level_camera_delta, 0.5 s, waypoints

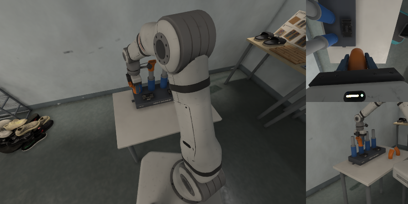R -103 520 516, -1 100 0, 36 0 -93, 48. Base. Camera 753, 0 79 62, 100 0 0

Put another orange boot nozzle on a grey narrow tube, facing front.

R497408604500407500496 B501500500
